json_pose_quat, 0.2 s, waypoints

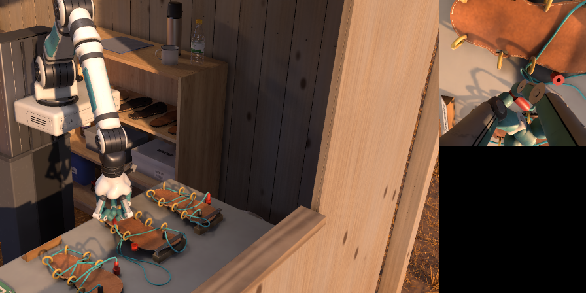R 521 -237 104, -2 3 -100, 64 -77 -4, 37, tips 0 26 108, 10 -3 148, 16 22 108, -16 21 108, -8 -2 147. Base. Camera 1419 -1240 975, -44 79 -43, 85 51 7
{"arm": {"position": [0.521, -0.237, 0.104], "rotation": [0.020, -0.940, -0.340, 0.005], "gripper": 0.037, "thumb": [0.000, 0.026, 0.108], "index": [0.010, -0.003, 0.148], "middle": [0.016, 0.022, 0.108], "ring": [-0.016, 0.021, 0.108], "little": [-0.008, -0.002, 0.147]}, "base": [0.000, 0.000, 0.000]}

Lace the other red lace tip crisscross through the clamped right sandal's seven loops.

{"arm": {"position": [0.516, -0.212, 0.090], "rotation": [0.020, -0.969, -0.244, 0.003], "thumb": [0.000, 0.025, 0.108], "index": [0.004, -0.002, 0.145], "middle": [0.016, 0.021, 0.108], "little": [-0.003, -0.001, 0.144]}}
